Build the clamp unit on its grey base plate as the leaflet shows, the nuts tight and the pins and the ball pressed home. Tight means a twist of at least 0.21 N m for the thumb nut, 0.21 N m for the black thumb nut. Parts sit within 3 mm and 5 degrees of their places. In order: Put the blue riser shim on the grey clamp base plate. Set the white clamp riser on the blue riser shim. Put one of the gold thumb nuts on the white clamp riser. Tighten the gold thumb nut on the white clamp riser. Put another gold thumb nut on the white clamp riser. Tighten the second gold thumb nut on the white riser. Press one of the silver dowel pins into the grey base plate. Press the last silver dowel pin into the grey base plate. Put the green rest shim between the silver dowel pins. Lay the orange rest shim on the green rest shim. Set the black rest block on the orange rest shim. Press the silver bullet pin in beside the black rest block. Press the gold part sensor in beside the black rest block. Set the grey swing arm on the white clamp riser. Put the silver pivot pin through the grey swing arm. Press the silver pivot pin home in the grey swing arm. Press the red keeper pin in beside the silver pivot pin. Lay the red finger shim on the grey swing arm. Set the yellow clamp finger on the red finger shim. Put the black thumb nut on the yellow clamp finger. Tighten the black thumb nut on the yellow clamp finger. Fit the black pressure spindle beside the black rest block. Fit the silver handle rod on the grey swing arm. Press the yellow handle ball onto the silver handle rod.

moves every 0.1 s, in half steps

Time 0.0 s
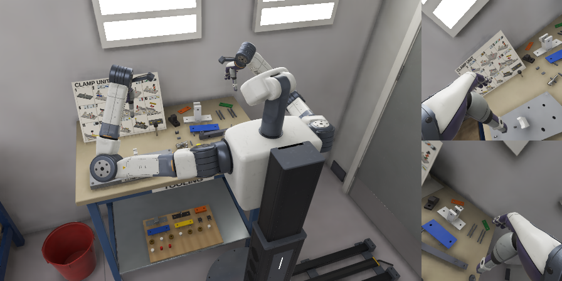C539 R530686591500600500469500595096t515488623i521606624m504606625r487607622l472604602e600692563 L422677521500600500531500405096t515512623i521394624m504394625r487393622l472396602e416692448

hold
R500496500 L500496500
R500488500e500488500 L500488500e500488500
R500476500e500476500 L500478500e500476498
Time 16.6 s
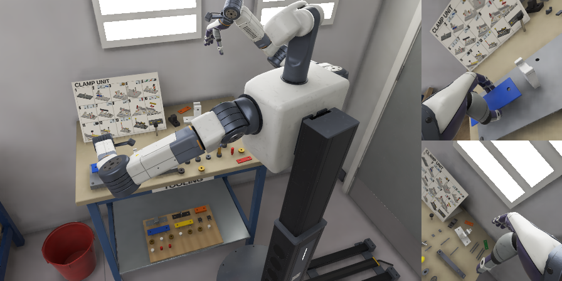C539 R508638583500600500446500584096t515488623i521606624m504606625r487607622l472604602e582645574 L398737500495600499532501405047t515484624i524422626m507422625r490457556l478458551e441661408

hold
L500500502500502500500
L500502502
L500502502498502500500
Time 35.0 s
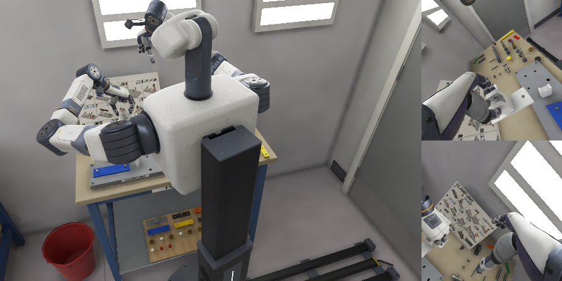C539 R437638561500600500445500584096t515488623i521606624m504606625r487607622l472604602e512645551 L409694537500600500409500459038t515482624i524429625m506428626r490457556l478458551e378663452

L489492469500538500500
L491492469500540500500
L492492467500538500500
L492492467498538500500
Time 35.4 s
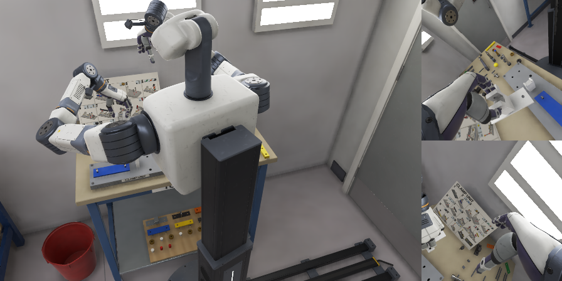C539 R437638560500600500445500584096t515488623i521606624m504606625r487607622l472604602e512645551 L407694531500600500401500486038t515482624i524429625m506428626r490457556l478458551e378662453

L489492469498538500500
L489492469500538500500
L489492469500538502500
L492492467500538502500e496486504
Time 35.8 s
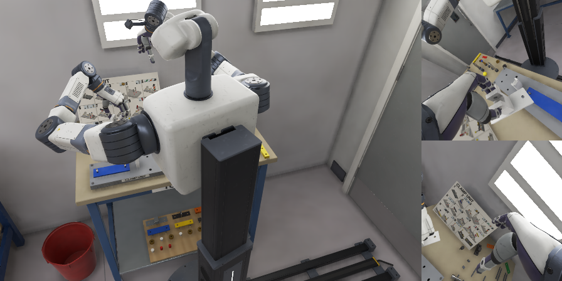C539 R437638560500600500445500584096t515488623i521606624m504606625r487607622l472604602e512645551 L405693525500600500401500510038t515482624i524429625m506428626r490457556l478458551e378660453

L491492469498538500500e492476499
L489492469498540500500e490470499
L489492469500540500500e488468499
L492494467500538500500e488470499
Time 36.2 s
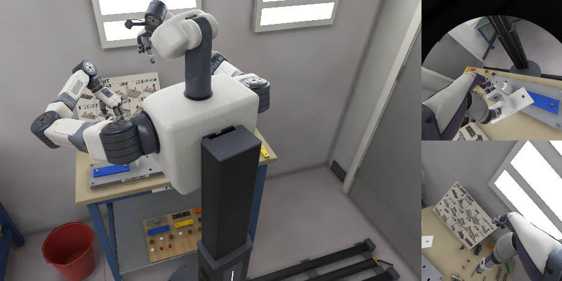C539 R437638560500600500445500584096t515488623i521606624m504606625r487607622l472604602e512645551 L402692518500600500409500541038t515482624i524429625m506428626r490457556l478458551e376655453

L492492467498538500500e488466497
L489492469500538500500e488466497
L489492469500538500500e489466495
L491494469500538500500e490468497
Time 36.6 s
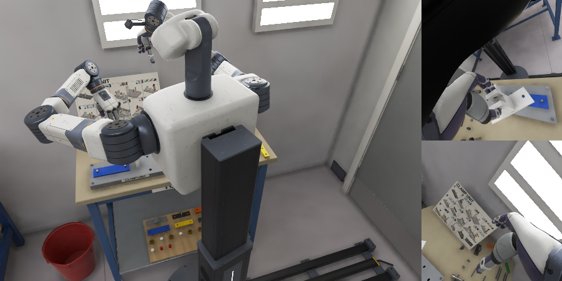C539 R437638560500600500445500584096t515488623i521606624m504606625r487607622l472604602e512645551 L400692512500600500423500564038t515482624i524429625m506428626r490457556l478458551e373649452

L491498469498538500500e491468493
L491502469498536500500e492470497
L491506469500536500500e491470493
L489512469500536502500e492472495
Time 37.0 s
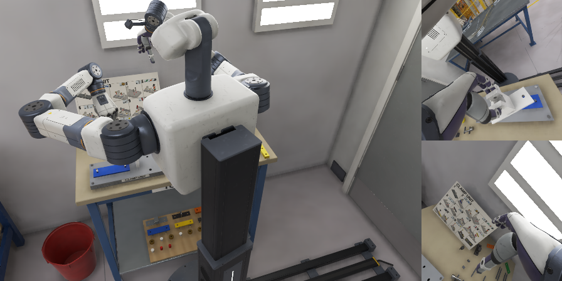C539 R437638560500600500445500584096t515488623i521606624m504606625r487607622l472604602e512645551 L398693505500600500442500582038t515482624i524429625m506428626r490457556l478458551e372643450

L489522471500536502500e494480495
L491534471500536500500e496486498
L495552475500530500500e498486500
L494562479500524500500e501488506
